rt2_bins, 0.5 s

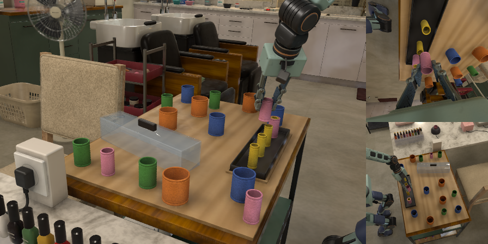R 416 -46 141, 24 -39 -89, 86 51 0, 31. Base. Camera 231 885 443, 40 -84 -37, -90 -44 4

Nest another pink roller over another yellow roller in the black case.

0 118 126 121 128 127 124 255 128 128 128
